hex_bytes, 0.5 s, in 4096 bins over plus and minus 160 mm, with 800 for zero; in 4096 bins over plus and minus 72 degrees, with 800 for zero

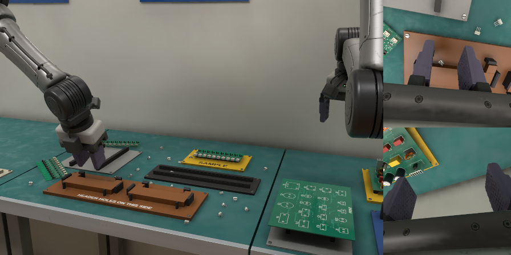R 364 234 868, 8 99 11, -83 0 56, 94. L -237 330 850, 12 93 34, 94 0 -34, 34. Base. Camera 1186, 0 28 96, 100 0 0

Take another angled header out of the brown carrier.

8008008008008008000007847EA8407EC61C862E77800800800
